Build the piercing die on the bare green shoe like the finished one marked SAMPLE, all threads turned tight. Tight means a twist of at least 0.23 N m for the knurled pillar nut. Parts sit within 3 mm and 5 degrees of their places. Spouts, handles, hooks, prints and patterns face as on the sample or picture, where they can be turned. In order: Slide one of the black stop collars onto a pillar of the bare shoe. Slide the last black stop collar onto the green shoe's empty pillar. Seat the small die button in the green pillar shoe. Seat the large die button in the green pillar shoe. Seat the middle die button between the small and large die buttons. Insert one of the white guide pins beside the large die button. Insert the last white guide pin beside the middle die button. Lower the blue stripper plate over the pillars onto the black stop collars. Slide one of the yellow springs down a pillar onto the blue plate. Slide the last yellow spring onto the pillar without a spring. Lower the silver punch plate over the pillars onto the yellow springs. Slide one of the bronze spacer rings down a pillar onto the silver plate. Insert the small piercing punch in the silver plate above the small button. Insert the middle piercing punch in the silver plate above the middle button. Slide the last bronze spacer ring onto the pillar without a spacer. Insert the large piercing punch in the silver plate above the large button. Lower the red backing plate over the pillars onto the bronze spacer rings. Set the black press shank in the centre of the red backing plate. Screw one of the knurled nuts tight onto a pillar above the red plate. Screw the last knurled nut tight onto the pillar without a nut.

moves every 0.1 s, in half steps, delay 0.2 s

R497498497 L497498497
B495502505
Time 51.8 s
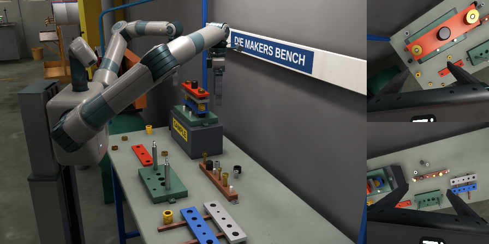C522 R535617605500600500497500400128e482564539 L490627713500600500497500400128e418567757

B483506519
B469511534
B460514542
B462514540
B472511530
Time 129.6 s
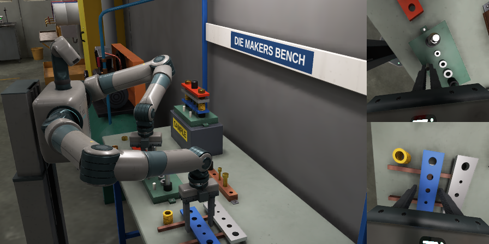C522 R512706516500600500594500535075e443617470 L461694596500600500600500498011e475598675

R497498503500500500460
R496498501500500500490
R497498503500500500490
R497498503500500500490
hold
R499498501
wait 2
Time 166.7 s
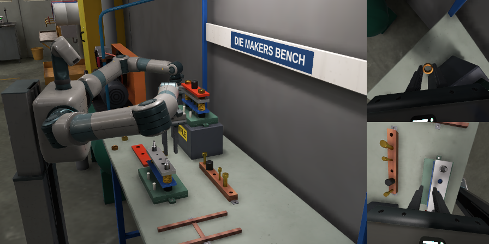C522 R491672594499600500406499467032e477601511 L484683746501600500597499476033e406615780

R637520491500502497500 L367478423e435508517
R634520491500504497500 L376476415500494503500
R637520491 L391474399500494503500
R634524491 L411472384500494503500
R615532491500502497500 L440470369497494503500
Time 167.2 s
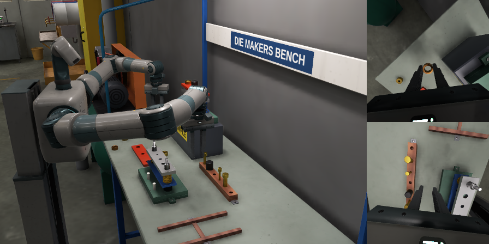C522 R519676593499600500405499469032e481606517 L459679730501600501598499480033e394616784

R590540493 L464470360497494503500e593446466
R557542495499502496500 L490470353497494503500e621430449
R529538496 L505470352499494501500e637424432
R510526496 L515470348499494501500e644424418
R501516499 L519470350e643428405
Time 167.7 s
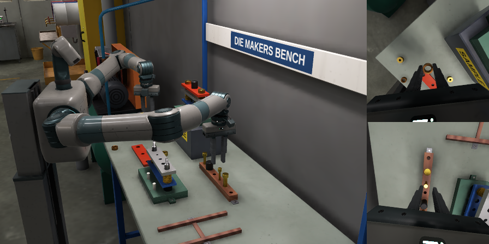C522 R536684592499600500405499470032e485612524 L453673704500600501599500484033e411606777

L522470350497494500500e637432392
L522470350e629438383
L523472348497494500500e619440378
L522472350e610444368
L522472350499494499500
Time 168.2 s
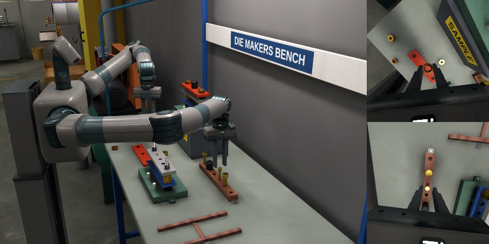C522 R537686592500600500405500470032e486613524 L457667674500600501599500488033e438591756

L520472351
L522472353499494499500
L522472353e568466360
L520472354499494501500e557468359
L521474355e550474360
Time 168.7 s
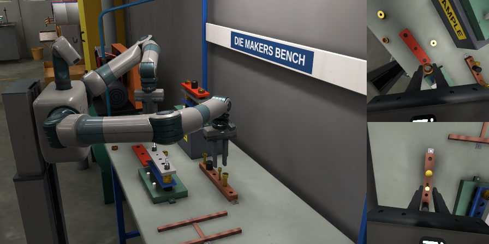C522 R537686592500600500405500470032e486613524 L462662644500600501600500491033e456581727

L519484365497494500500e543488371
L517498383e535496386
L511516418
L504526456499498499500
L501526483
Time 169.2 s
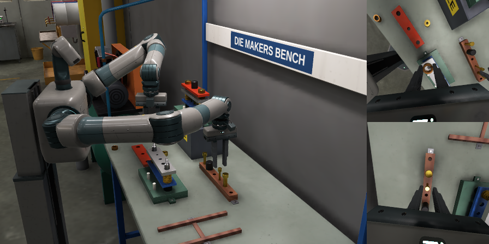C522 R537686592500600500405500470032e486613524 L466660618499600501600501494033e464577702

hold
L499508501
hold
hold
hold
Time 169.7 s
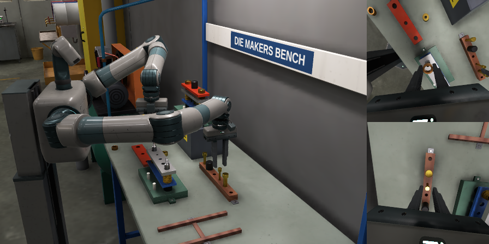C522 R537686592500600500405500470032e486613524 L467663616500600500600500495033e465579699

hold
hold
hold
R497496503 L496498504
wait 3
R497498503 L497498503
hold
hold
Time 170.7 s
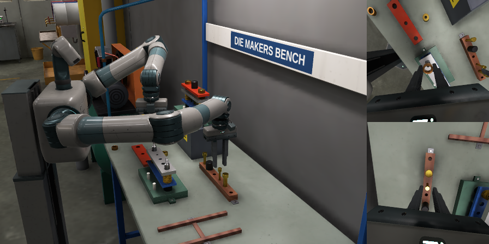C522 R537686592500600500405500470032e486613524 L466663616500600500600500495033e465579699

R500504503 L499508501
R500510503 L499516501
R500520503 L499528501
R500528503 L497534503
R499528501 L497538503
R499522501 L497540503
R497512503500500500500 L499540501
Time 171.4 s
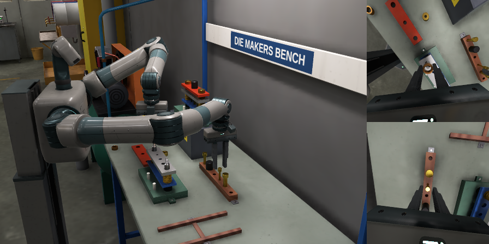C522 R537689592500600500405500470032e486614524 L467667617500600500600500495033e466581699

R496506501500500500468 L497540503
L499534501
L497524503
R499498501 L499514501
hold
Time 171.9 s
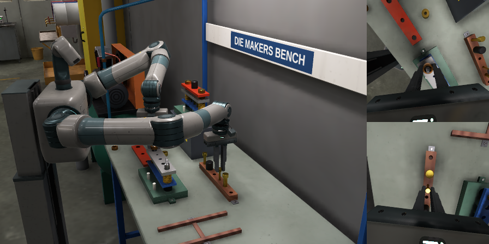C522 R537692592500600500405500470016e486616524 L467676617500600500600500495033e469587698

hold
hold
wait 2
R499486501 L496500501500500500510
R497474500e500484506 L497498503
R497458500 L497488503
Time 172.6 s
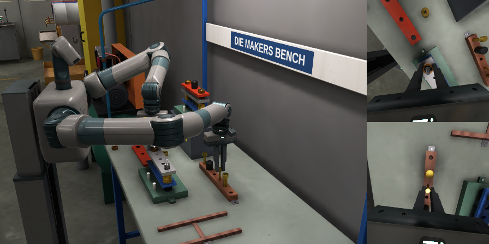C522 R537692592500600500405500470016e486616524 L467677617500600500600500495036e469587698

R493448501 L497472505
R478440506 L495450515e483472520
R461436510 L492434534
R431434516500502500500 L489442569
R404430521 L483466601500498500500
